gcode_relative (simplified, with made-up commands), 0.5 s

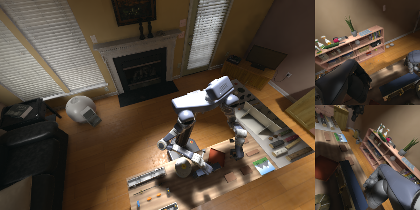R 416 -116 302, -4 13 -99, 82 57 4, 0, tips 21 44 80, 18 46 124, 6 43 75, -10 41 66, -22 39 60. L 425 86 421, -2 -34 -94, -100 6 0, 0, tips 21 -44 80, 17 -47 124, 6 -43 74, -10 -40 66, -22 -38 60. Base. Camera 504 -576 1587, -58 19 -79, 35 93 -3

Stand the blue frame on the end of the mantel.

T1 G91 G1 X3.2 Y43.1 Z-57.4 A-6.1 B-1.9 C17.8 S0.0
T2 G91 G1 X0.2 Y0.3 Z-0.1
